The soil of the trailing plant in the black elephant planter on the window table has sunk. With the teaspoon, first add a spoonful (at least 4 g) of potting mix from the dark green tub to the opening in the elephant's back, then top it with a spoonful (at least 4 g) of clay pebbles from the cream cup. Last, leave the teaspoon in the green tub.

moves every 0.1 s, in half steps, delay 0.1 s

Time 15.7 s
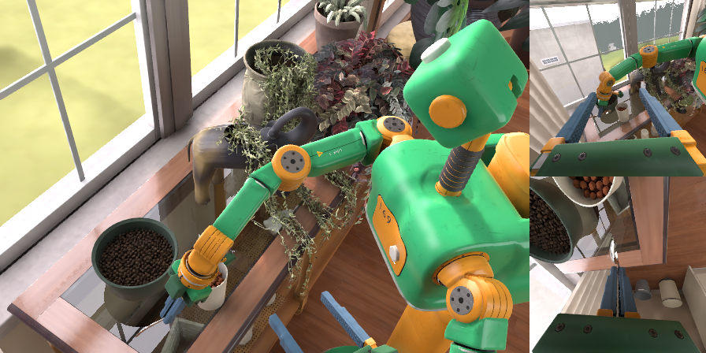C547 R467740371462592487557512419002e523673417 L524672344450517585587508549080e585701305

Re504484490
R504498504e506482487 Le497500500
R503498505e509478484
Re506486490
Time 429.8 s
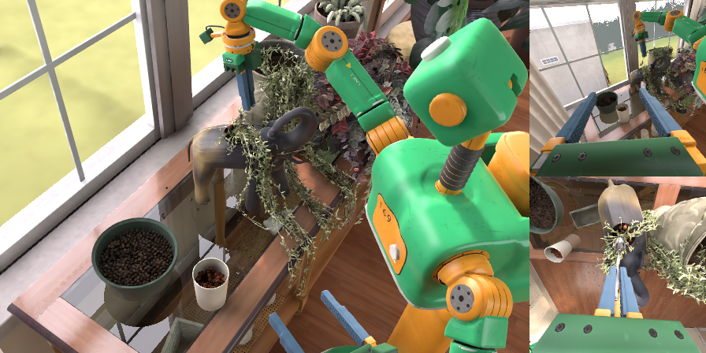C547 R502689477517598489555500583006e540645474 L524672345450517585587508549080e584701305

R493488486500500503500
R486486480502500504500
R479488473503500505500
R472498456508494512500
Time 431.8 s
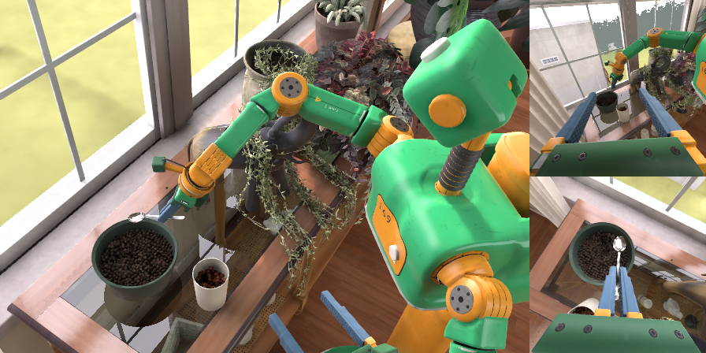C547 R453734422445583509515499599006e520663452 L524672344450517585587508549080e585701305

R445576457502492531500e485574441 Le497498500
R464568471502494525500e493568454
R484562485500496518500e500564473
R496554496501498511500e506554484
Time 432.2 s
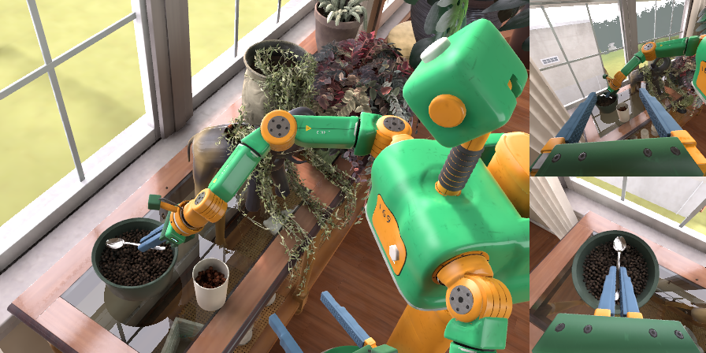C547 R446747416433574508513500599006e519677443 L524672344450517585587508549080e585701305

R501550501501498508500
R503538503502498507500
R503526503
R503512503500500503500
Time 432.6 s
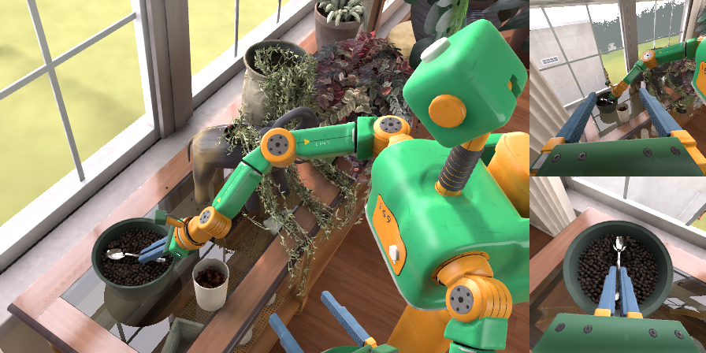C547 R446756416430571509512500599006e520685440 L524672344450517585587508549080e585701305

hold
hold
hold
hold
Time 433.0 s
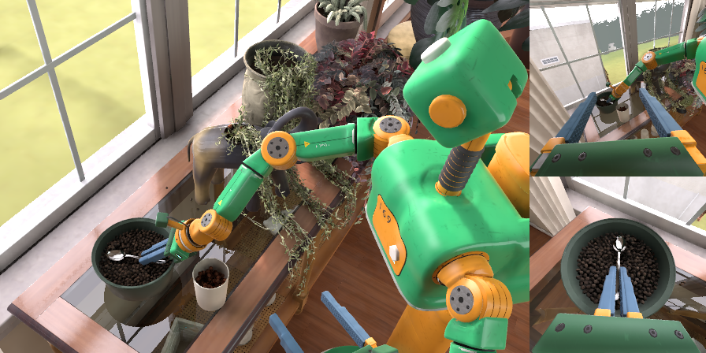C547 R446756416430571508512500599006e520685440 L524672344450517585587508549080e585701305

hold
hold
R502500504
hold
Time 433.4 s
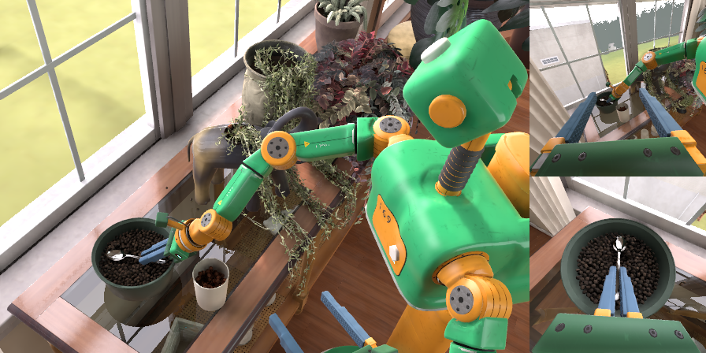C547 R446756416430571508512500599006e520685440 L524672344450517585587508549080e585701305

hold
hold
hold
hold
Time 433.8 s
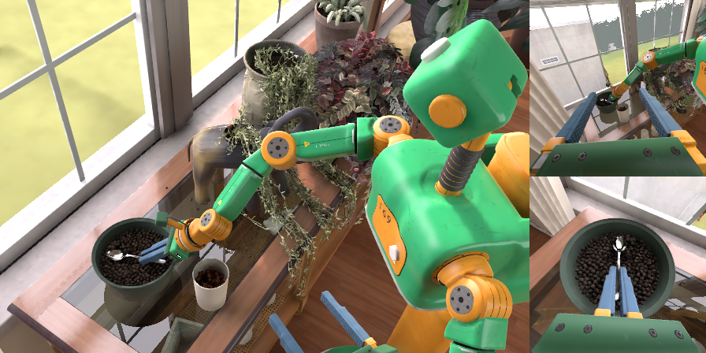C547 R446756416430571508512500599006e520685440 L524672344450517585587508549080e585701305

hold
hold
hold
hold
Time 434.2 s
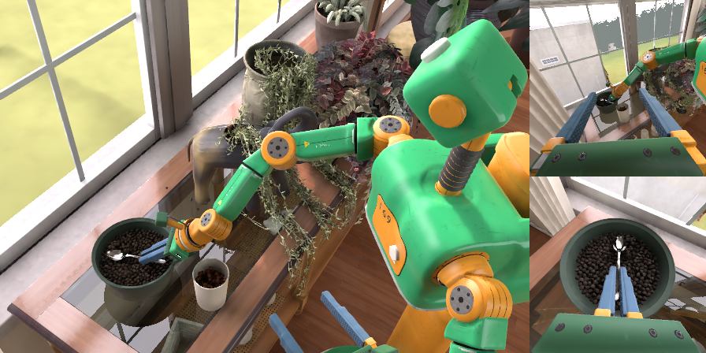C547 R446756416430571508512500599006e520685440 L524672344450517585587508549080e585701305

hold
hold
hold
hold
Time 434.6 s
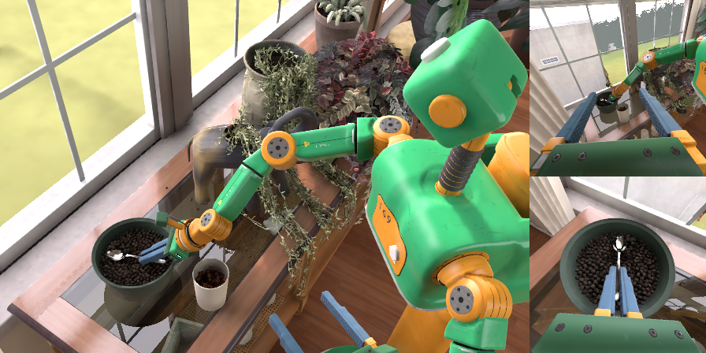C547 R446756416430571508512500599006e520685440 L524672344450517585587508549080e585701305

hold
hold
hold
hold
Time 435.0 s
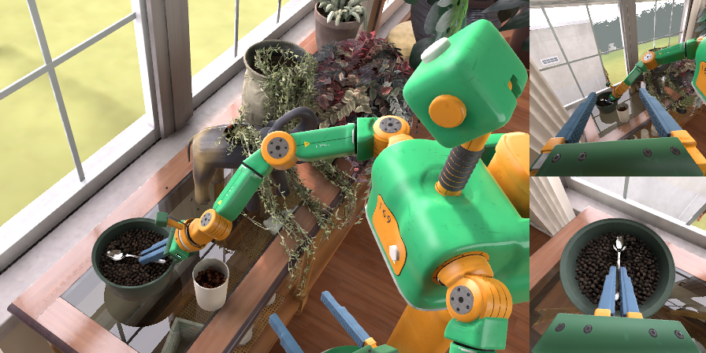C547 R446756416430571508512500599006e520685440 L524672344450517585587508549080e585701305

hold
hold
hold
hold
hold
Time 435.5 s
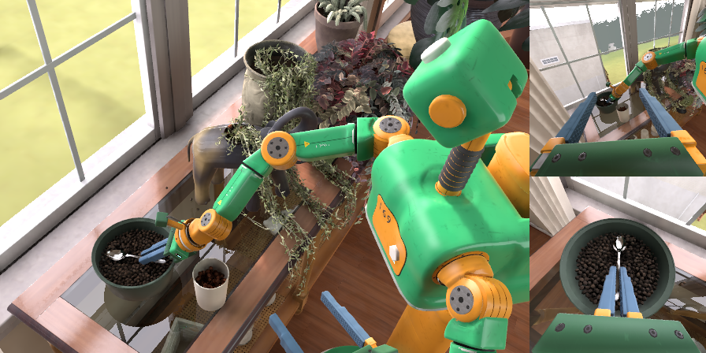C547 R446756416430571508512500599006e520685440 L524672344450517585587508549080e585701305

hold
hold
hold
hold
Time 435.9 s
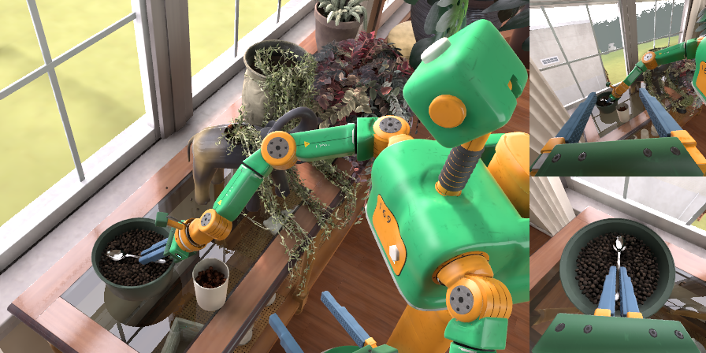C547 R446756416430571508512500599006e520685440 L524672344450517585587508549080e585701305

hold
hold
hold
hold
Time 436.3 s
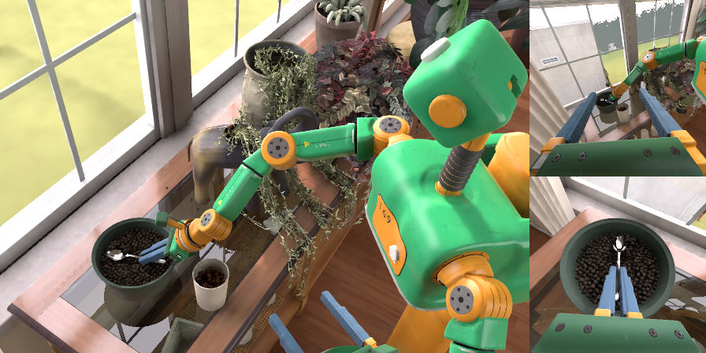C547 R446756416430571508512500599006e520685440 L524672344450517585587508549080e585701305

hold
hold
hold
hold
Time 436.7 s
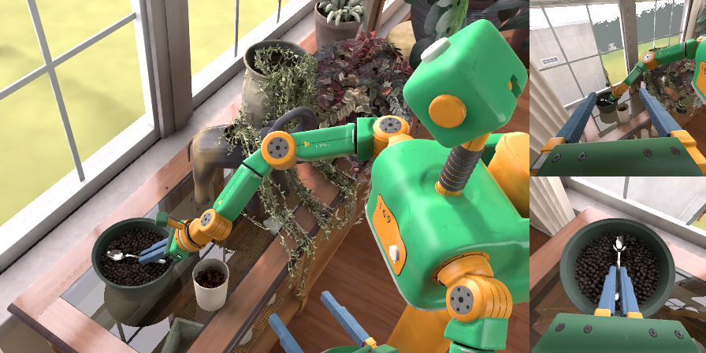C547 R446756416430571508512500599006e520685440 L524672344450517585587508549080e585701305

hold
hold
hold
hold
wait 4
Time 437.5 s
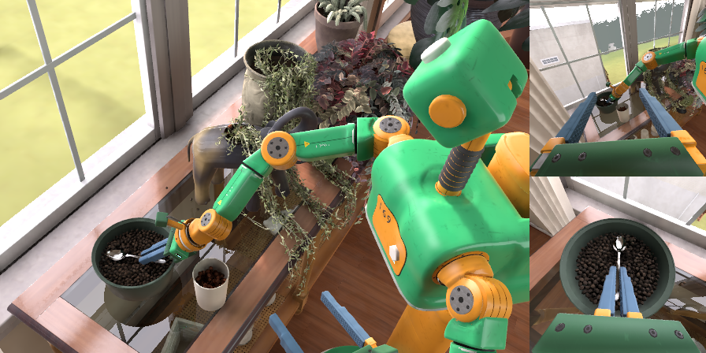C547 R446756416430571508512500599006e520685440 L524672344450517585587508549080e585701305

hold
hold
hold
hold
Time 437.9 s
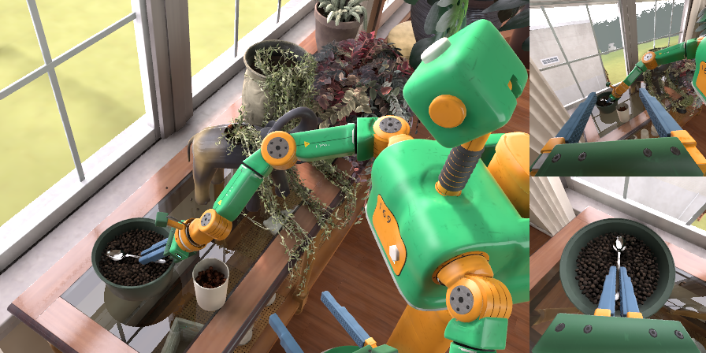C547 R446756416430571508512500599006e520685440 L524672344450517585587508549080e585701305

hold
hold
hold
hold
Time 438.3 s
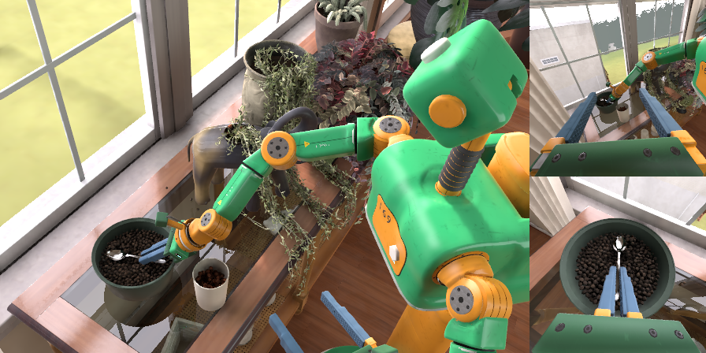C547 R446756416430571508512500599006e520685440 L524672344450517585587508549080e585701305

hold
hold
hold
hold
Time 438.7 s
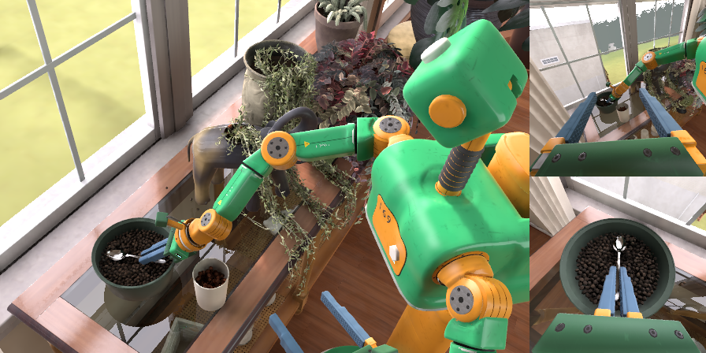C547 R446756416430571508512500599006e520685440 L524672344450517585587508549080e585701305

hold
hold
hold
hold
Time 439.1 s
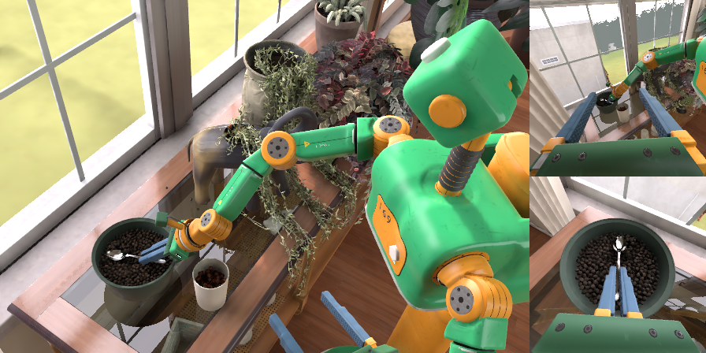C547 R446756416430571508512500599006e520685440 L524672344450517585587508549080e585701305

hold
hold
hold
hold
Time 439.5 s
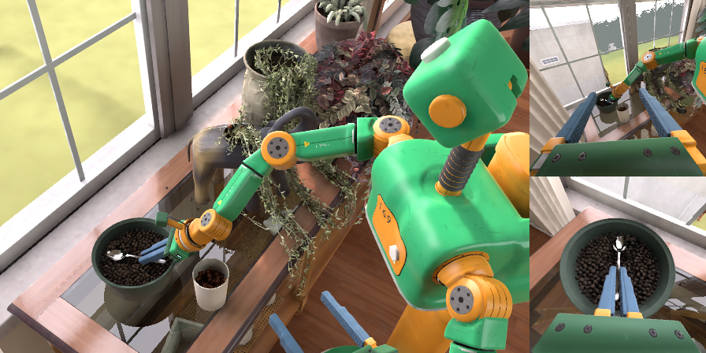C547 R446756416430571508512500599006e520685440 L524672344450517585587508549080e585701305

hold
hold
hold
hold
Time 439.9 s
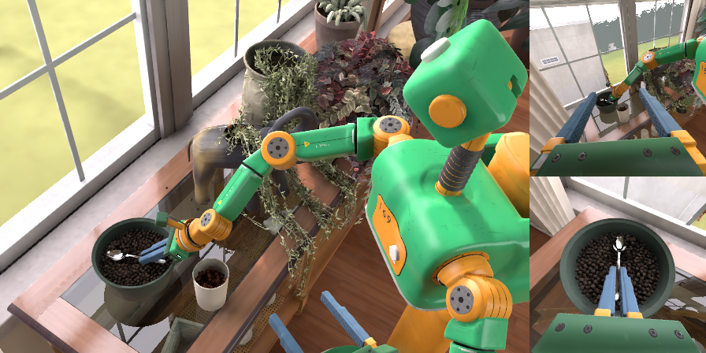C547 R446756416430571508512500599006e520685440 L524672344450517585587508549080e585701305

hold
hold
hold
hold
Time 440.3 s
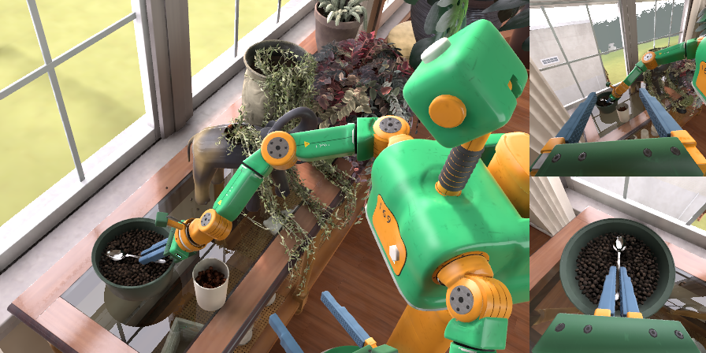C547 R446756416430571508512500599006e520685440 L524672344450517585587508549080e585701305

hold
hold
hold
hold
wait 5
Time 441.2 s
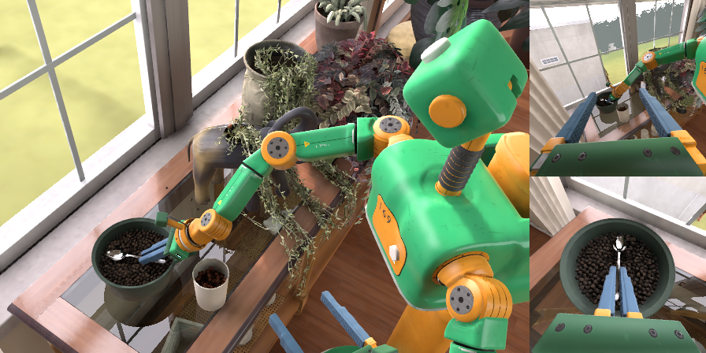C547 R446756416430571508512500599006e520685440 L524672344450517585587508549080e585701305

hold
hold
hold
hold
hold
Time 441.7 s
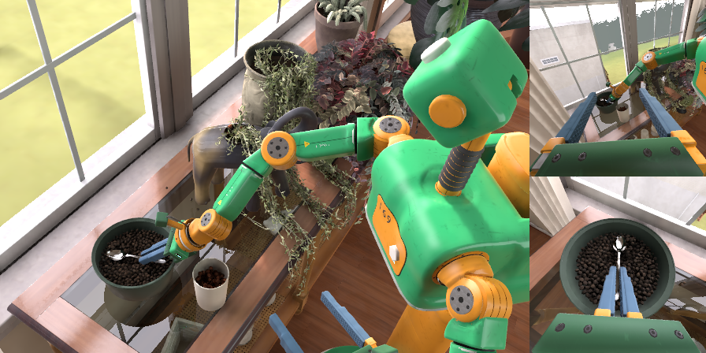C547 R446756416430571508512500599006e520685440 L524672344450517585587508549080e585701305

hold
hold
hold
hold
hold
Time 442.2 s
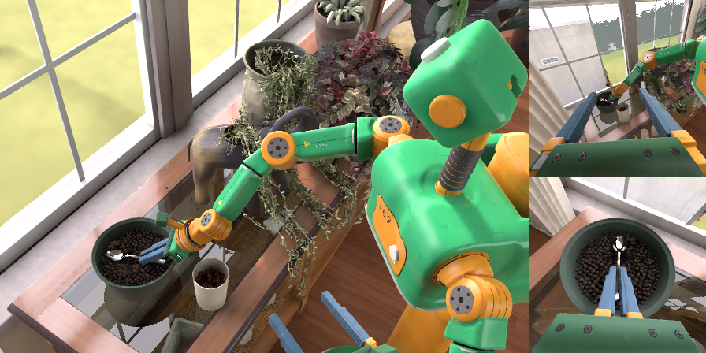C547 R446756416430571508512500599006e520685440 L524672344450517585587508549080e585701305

hold
hold
hold
hold
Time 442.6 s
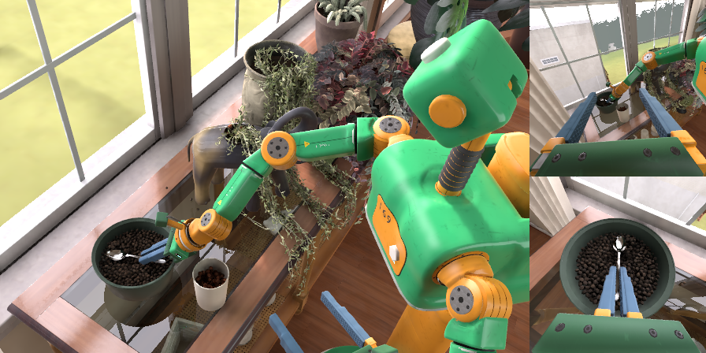C547 R446756416430571508512500599006e520685440 L524672344450517585587508549080e585701305

hold
hold
hold
hold
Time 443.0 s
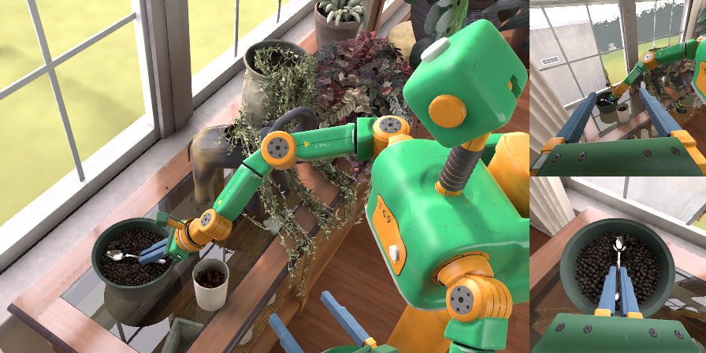C547 R446756416430571508512500599006e520685440 L524672344450517585587508549080e585701305

hold
hold
hold
hold
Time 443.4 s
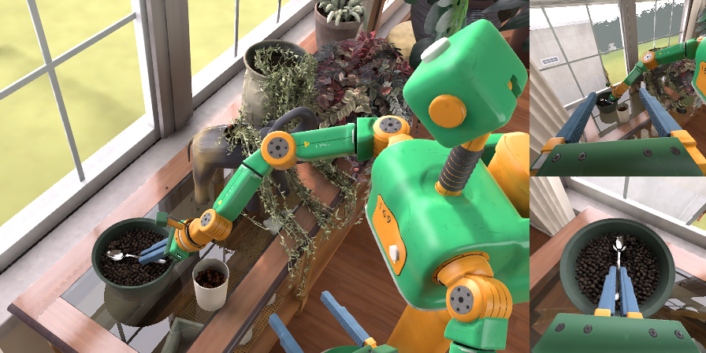C547 R446756416430571508512500599006e520685440 L524672344450517585587508549080e585701305

hold
hold
hold
hold
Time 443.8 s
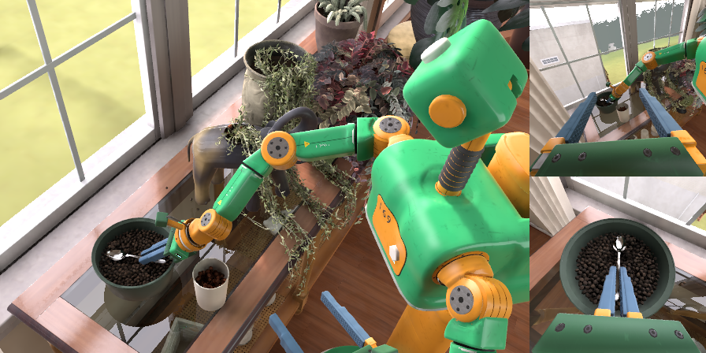C547 R446756416430571508512500599006e520685440 L524672344450517585587508549080e585701305

hold
hold
hold
hold
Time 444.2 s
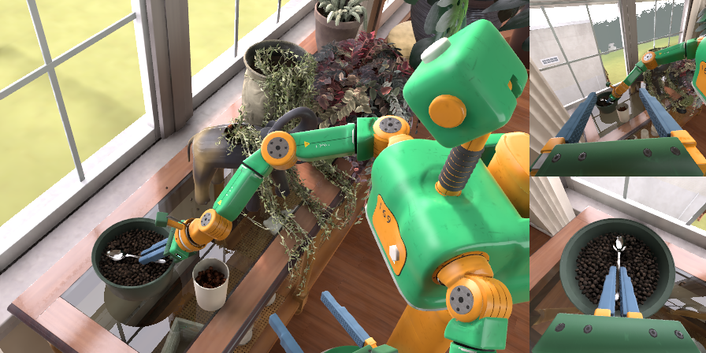C547 R446756416430571508512500599006e520685440 L524672344450517585587508549080e585701305

hold
hold
hold
hold
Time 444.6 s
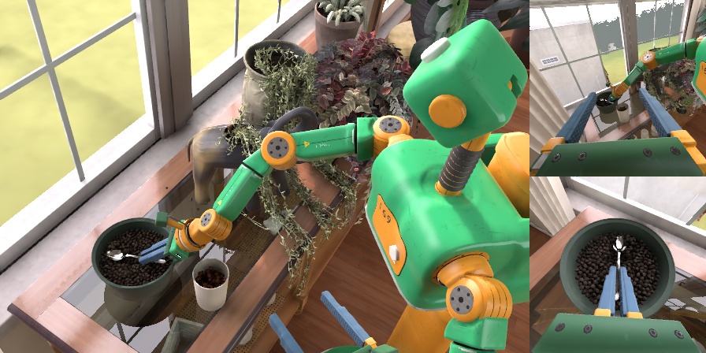C547 R446756416430571508512500599006e520685440 L524672344450517585587508549080e585701305

hold
hold
hold
hold
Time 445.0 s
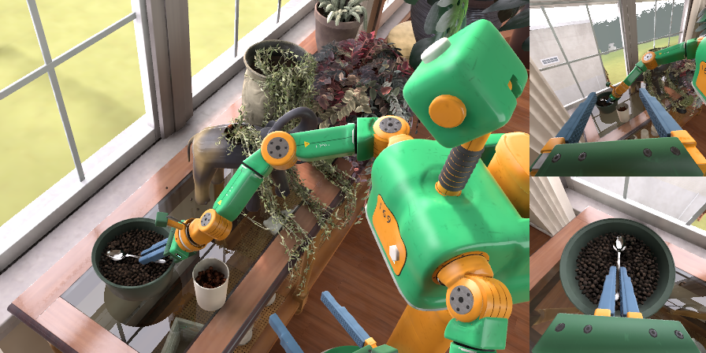C547 R446756416430571508512500599006e520685440 L524672344450517585587508549080e585701305

hold
hold
hold
hold
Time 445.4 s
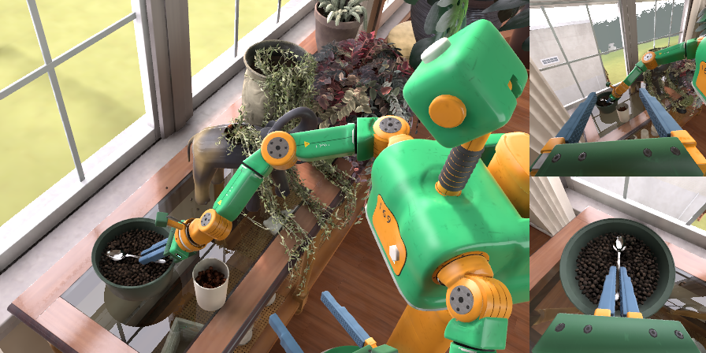C547 R446756416430571508512500599006e520685440 L524672344450517585587508549080e585701305

hold
hold
hold
hold
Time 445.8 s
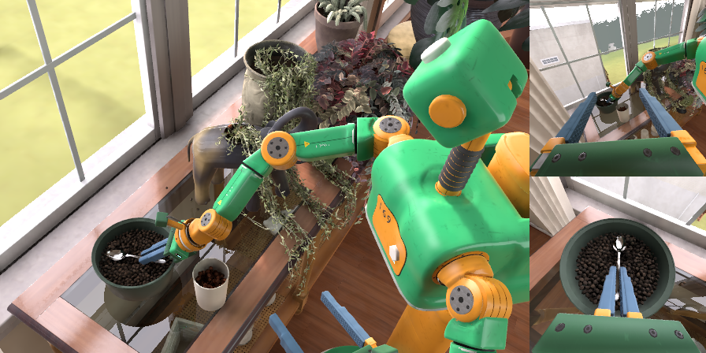C547 R446756416430571508512500599006e520685440 L524672344450517585587508549080e585701305

hold
hold
hold
hold
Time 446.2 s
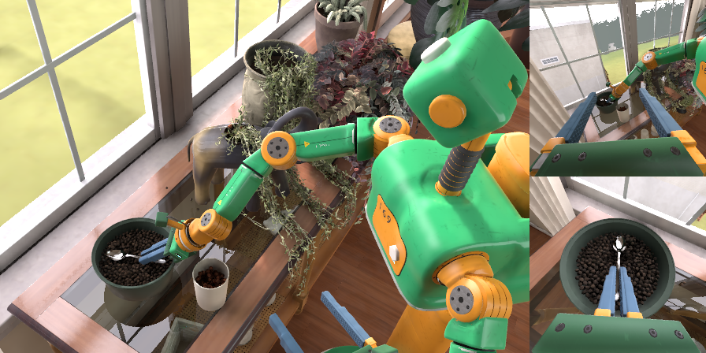C547 R446756416430571508512500599006e520685440 L524672344450517585587508549080e585701305

hold
hold
hold
hold
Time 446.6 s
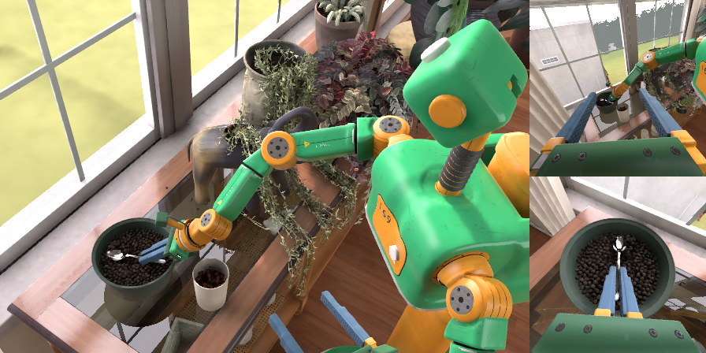C547 R446756416430571508512500599006e520685440 L524672344450517585587508549080e585701305

hold
hold
hold
hold
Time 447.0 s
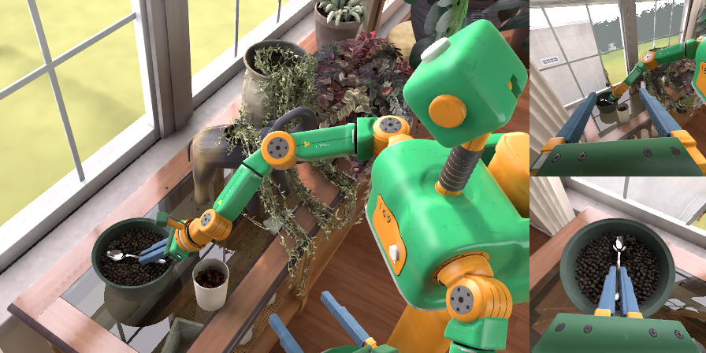C547 R446756416430571508512500599006e520685440 L524672344450517585587508549080e585701305

hold
hold
hold
hold
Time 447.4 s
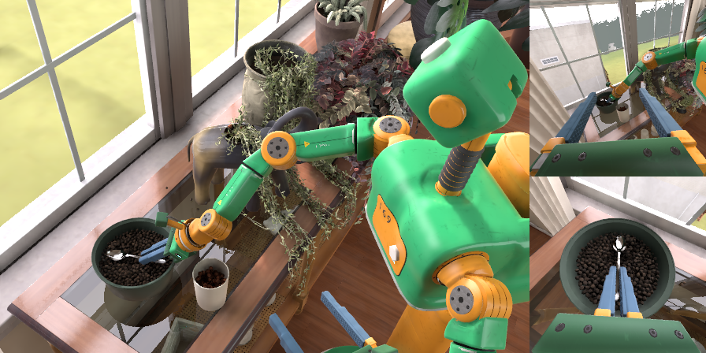C547 R446756416430571508512500599006e520685440 L524672344450517585587508549080e585701305

hold
hold
hold
hold
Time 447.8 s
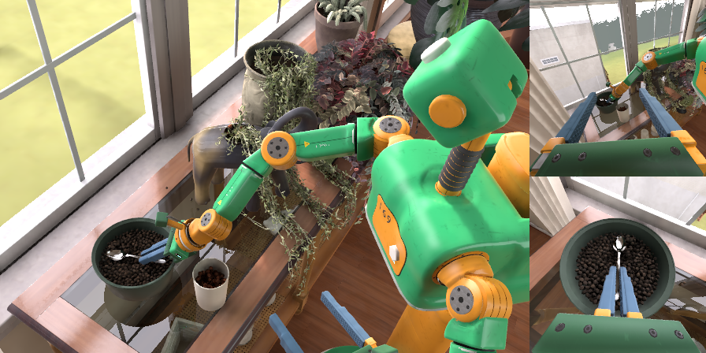C547 R446756416430571508512500599006e520685440 L524672344450517585587508549080e585701305

hold
hold
hold
hold
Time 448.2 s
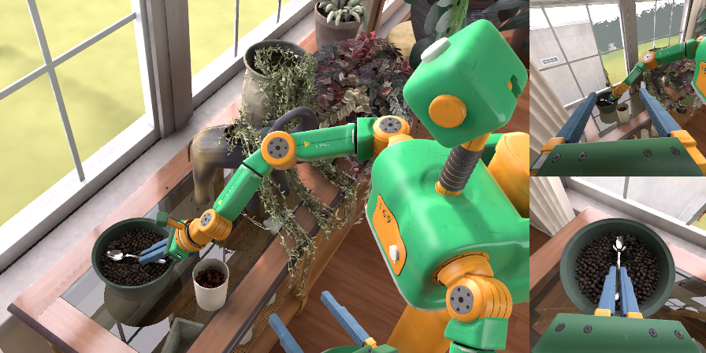C547 R446756416430571508512500599006e520685440 L524672344450517585587508549080e585701305

hold
hold
hold
hold
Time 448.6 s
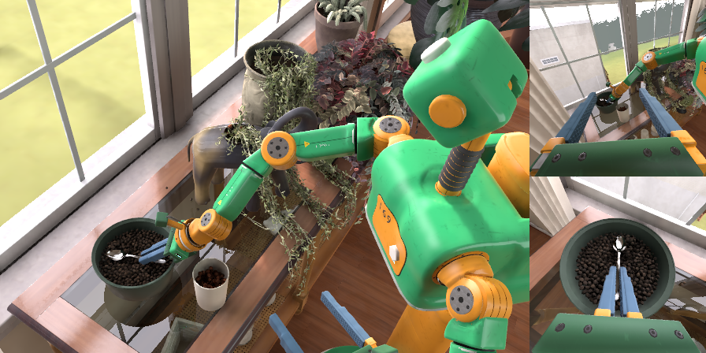C547 R446756416430571508512500599006e520685440 L524672344450517585587508549080e585701305

hold
hold
hold
hold
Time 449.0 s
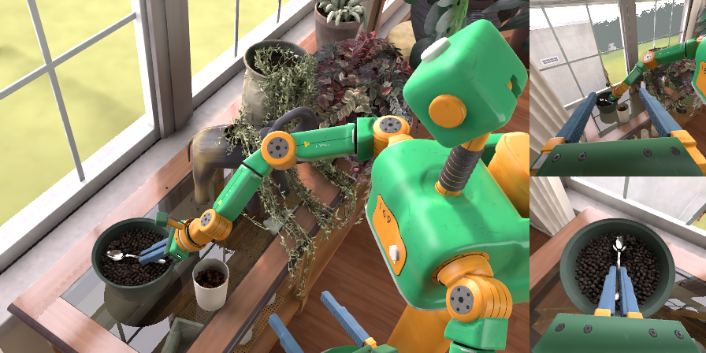C547 R446756416430571508512500599006e520685440 L524672344450517585587508549080e585701305

hold
hold
hold
hold
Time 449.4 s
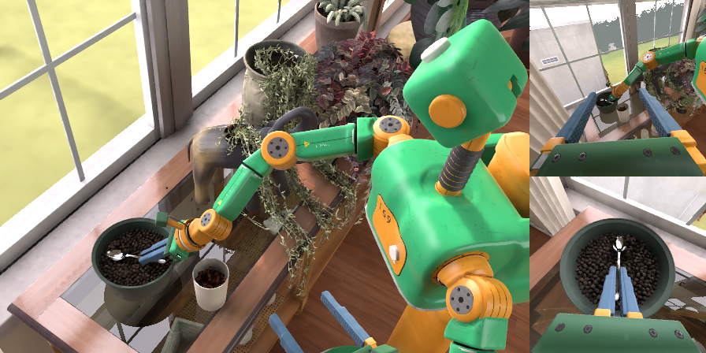C547 R446756416430571508512500599006e520685440 L524672344450517585587508549080e585701305

hold
hold
hold
hold
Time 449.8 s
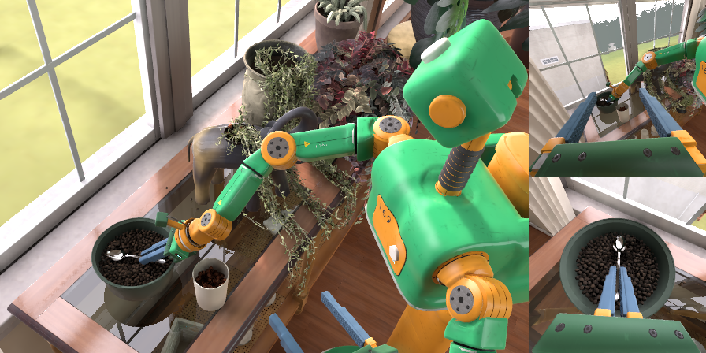C547 R446756416430571508512500599006e520685440 L524672344450517585587508549080e585701305

hold
hold
hold
hold
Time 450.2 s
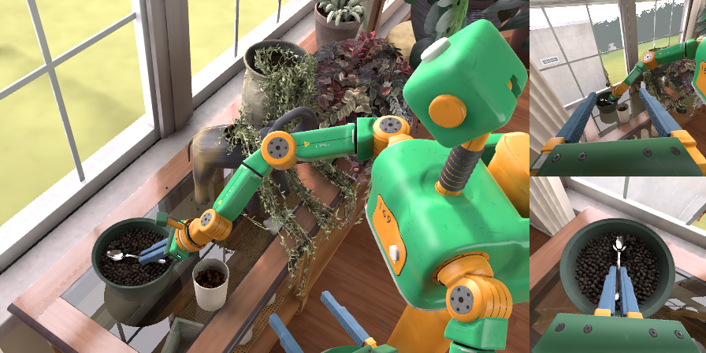C547 R446756416430571508512500599006e520685440 L524672344450517585587508549080e585701305

hold
hold
hold
hold
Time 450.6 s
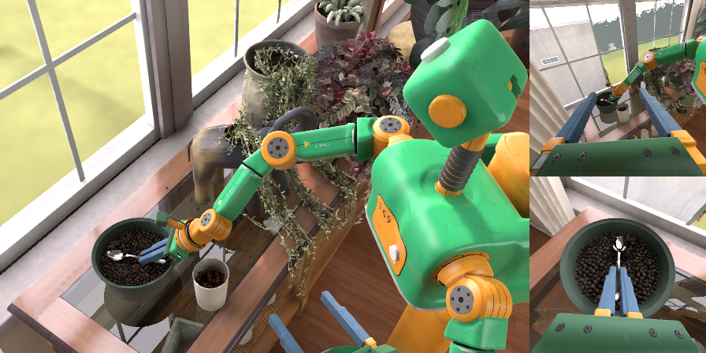C547 R446756416430571508512500599006e520685440 L524672344450517585587508549080e585701305

hold
hold
hold
hold
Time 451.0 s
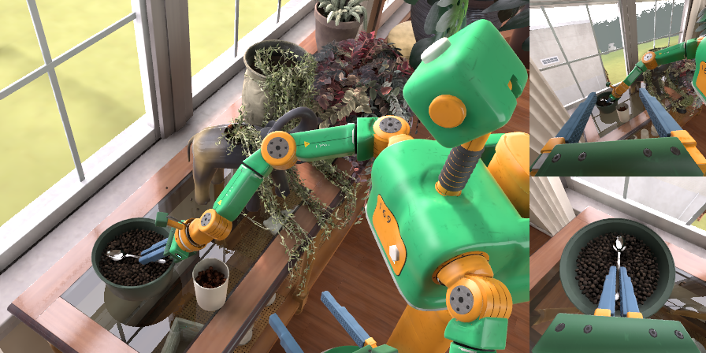C547 R446756416430571508512500599006e520685440 L524672344450517585587508549080e585701305

hold
R503500503500500500512
hold
R504488501
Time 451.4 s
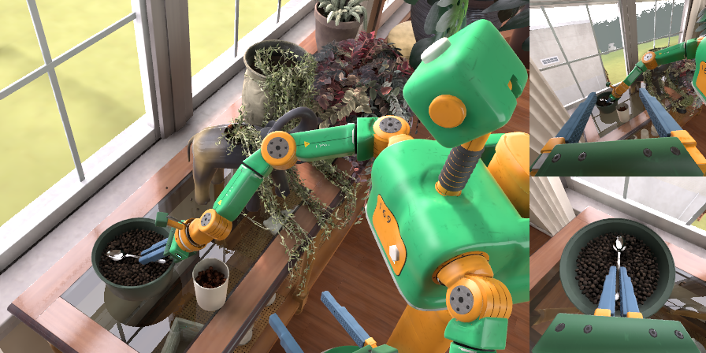C547 R446756417430571509512500599018e520685440 L524672344450517585587508549080e585701305

R507472501
R509462502
R508458509500504500500
R506460532499516499500
